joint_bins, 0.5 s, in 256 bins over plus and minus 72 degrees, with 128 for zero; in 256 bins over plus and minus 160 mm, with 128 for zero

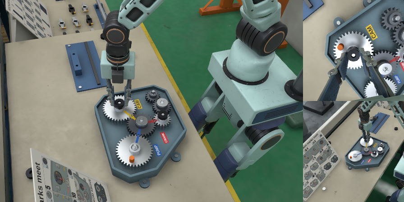R joints -11 27 -23 119 16 37 -94, 439 -66 94, -1 -1 -100, -95 31 1, 31. Torso joints 405. Base. Camera 605 551 828, -27 -60 -75, -94 34 7

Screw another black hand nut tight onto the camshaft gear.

107 134 102 128 148 133 215 34 128 128 128 128
